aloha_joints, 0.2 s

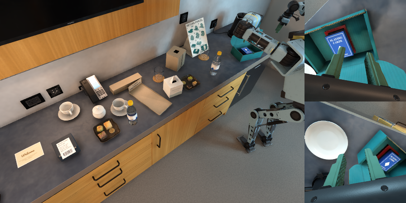R joints 130 41 -99 97 101 -82 4, 538 -190 223, 3 11 -99, -77 64 5, 36. L joints 127 29 -102 95 97 -77 31, 536 109 179, 5 -9 -100, 55 84 -5, 37. Torso joints 398. Base. Camera -560 1368 1082, 61 -21 -76, -33 -94 0
[2.213, 0.511, -1.774, 1.655, 1.701, -1.340, 0.546, 0.34, 2.264, 0.715, -1.719, 1.688, 1.770, -1.435, 0.077, 0.33, 0.398, 0.000, 0.000, 0.000]

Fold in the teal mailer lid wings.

[2.232, 0.630, -1.734, 1.677, 1.739, -1.373, 0.161, 0.30, 2.239, 0.646, -1.684, 1.566, 1.789, -1.439, -0.195, 0.33, 0.398, 0.000, 0.000, 0.000]
